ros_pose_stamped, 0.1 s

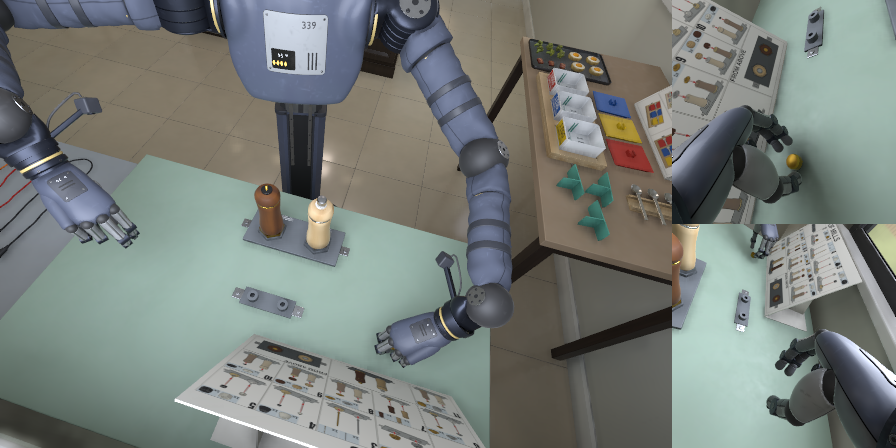R 471 -298 193, 0 0 -100, 64 77 0, 34, tips 15 22 125, 24 71 125, 7 71 125, -10 41 66, -22 39 59. L 623 230 32, 0 0 -100, -26 97 0, 34, tips 15 -22 124, 24 -72 125, 6 -71 125, -10 -40 67, -22 -39 59. Base. Camera 788 42 711, -55 8 -83, 1 100 9
right_pose: {position: {x: 0.4706, y: -0.2983, z: 0.1926}, orientation: {x: -0.341, y: -0.940, z: 0.000, w: 0.001}}
right_gripper: {position: 0.0336}
right_thumb: {thumb_x: 0.0151, thumb_y: 0.0224, thumb_z: 0.1245}
right_index: {index_x: 0.0238, index_y: 0.0710, index_z: 0.1252}
right_middle: {middle_x: 0.0065, middle_y: 0.0709, middle_z: 0.1250}
right_ring: {ring_x: -0.0103, ring_y: 0.0406, ring_z: 0.0659}
right_little: {little_x: -0.0216, little_y: 0.0391, little_z: 0.0593}
left_pose: {position: {x: 0.6231, y: 0.2301, z: 0.0318}, orientation: {x: 0.131, y: -0.991, z: -0.002, w: 0.001}}
left_gripper: {position: 0.0343}
left_thumb: {thumb_x: 0.0152, thumb_y: -0.0219, thumb_z: 0.1240}
left_index: {index_x: 0.0237, index_y: -0.0717, index_z: 0.1252}
left_middle: {middle_x: 0.0061, middle_y: -0.0708, middle_z: 0.1252}
left_ring: {ring_x: -0.0100, ring_y: -0.0401, ring_z: 0.0666}
left_little: {little_x: -0.0215, little_y: -0.0391, little_z: 0.0593}
base: {forward: 0.0000, left: 0.0000, turn_left: 0.000}

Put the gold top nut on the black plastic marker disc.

right_pose: {position: {x: 0.4706, y: -0.2984, z: 0.1925}, orientation: {x: -0.341, y: -0.940, z: 0.000, w: 0.001}}
right_thumb: {thumb_x: 0.0154, thumb_y: 0.0218, thumb_z: 0.1248}
right_index: {index_x: 0.0244, index_y: 0.0709, index_z: 0.1251}
right_middle: {middle_x: 0.0065, middle_y: 0.0708, middle_z: 0.1245}
right_ring: {ring_x: -0.0103, ring_y: 0.0405, ring_z: 0.0651}
right_little: {little_x: -0.0214, little_y: 0.0393, little_z: 0.0588}
left_pose: {position: {x: 0.6233, y: 0.2300, z: 0.0187}, orientation: {x: 0.131, y: -0.991, z: -0.002, w: 0.001}}
left_gripper: {position: 0.0311}
left_thumb: {thumb_x: 0.0152, thumb_y: -0.0229, thumb_z: 0.1240}
left_index: {index_x: 0.0237, index_y: -0.0707, index_z: 0.1252}
left_middle: {middle_x: 0.0061, middle_y: -0.0690, middle_z: 0.1252}
left_ring: {ring_x: -0.0100, ring_y: -0.0401, ring_z: 0.0656}
left_little: {little_x: -0.0214, little_y: -0.0391, little_z: 0.0591}
base: {forward: 0.0002, left: 0.0000, turn_left: 0.000}
